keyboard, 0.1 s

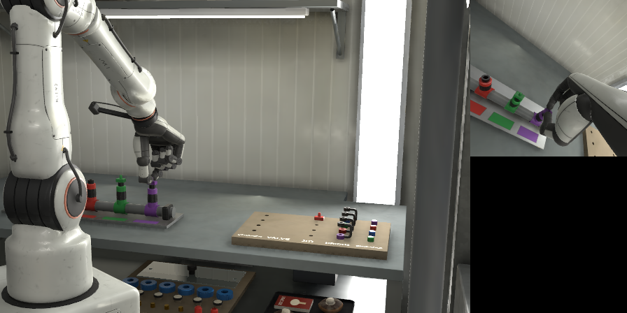R -210 372 1549, 0 100 0, 32 0 95, 0, tips 24 50 154, 26 80 156, 9 63 89, -15 61 80, -31 59 72. Base. Camera 472, 0 19 98, 100 -1 0

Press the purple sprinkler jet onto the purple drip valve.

> r1 x1 thumb -3 -21 12 index -4 18 13
